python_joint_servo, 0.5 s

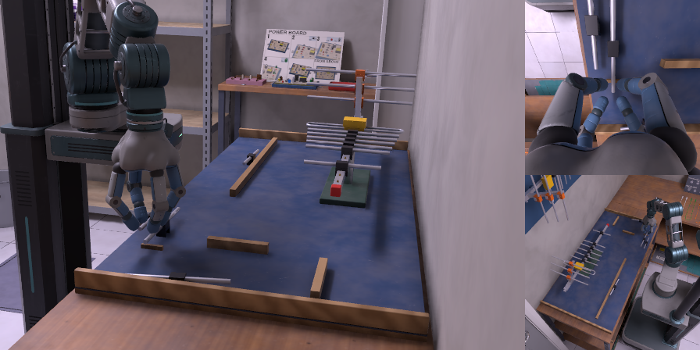R joints 89 -38 32 95 0 52 -6, 322 -496 69, 0 -1 -100, 70 -72 0, 29, tips 0 -24 158, 24 0 157, 0 24 158, -24 0 157. Torso joints 584. Base. Camera 696 -1388 445, -18 94 -29, 98 20 3
arm.servo_j([1.561, -0.661, 0.566, 1.665, 0.007, 0.906, -0.107])
arm.gripper.move(0.029)
arm.move_thumb(0.000, -0.024, 0.158)
arm.move_index(0.024, 0.000, 0.157)
arm.move_middle(0.000, 0.024, 0.158)
arm.move_ring(-0.024, 0.000, 0.157)
torso.move(0.584)
base.move(0.000, 0.000, 0.000)

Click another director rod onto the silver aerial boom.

arm.servo_j([1.558, -0.654, 0.628, 1.682, -0.005, 0.827, -0.109])
arm.gripper.move(0.028)
arm.move_ring(-0.024, 0.000, 0.158)
